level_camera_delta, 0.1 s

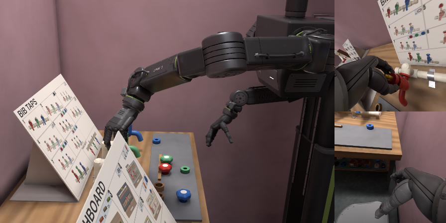R 231 595 1328, 8 84 -53, -88 31 36, 81, tips 13 -10 103, 18 89 104, 3 90 105, -11 90 102, -24 88 86. L -134 432 921, 0 100 0, 67 0 74, 26, tips 12 -19 104, 20 -57 105, 5 -57 106, -8 -34 55, -18 -33 50. Camera 570, 1 33 94, 100 -3 0

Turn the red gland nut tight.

R500500500 L501500500500500500484t503480495i498510498m499508496r500500497l500500498
